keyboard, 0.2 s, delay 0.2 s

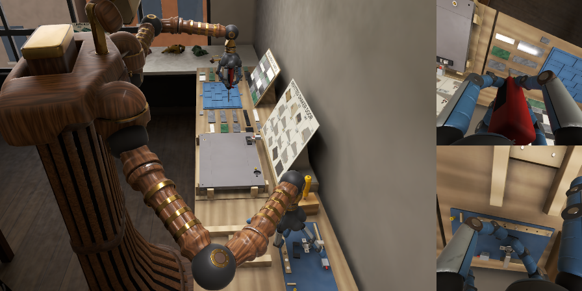R 237 1015 842, 0 100 1, 53 0 85, 17, tips 0 -18 163, 145 0 159, 0 18 163, -146 0 158. L 59 816 1816, -2 100 0, -93 -2 38, 35, tips 0 30 176, 27 -2 176, -1 -25 176, -27 1 176. Base. Camera 1097, 0 57 82, 100 1 0

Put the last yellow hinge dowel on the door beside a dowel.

R> d6 f3 s45 q4 L> x15
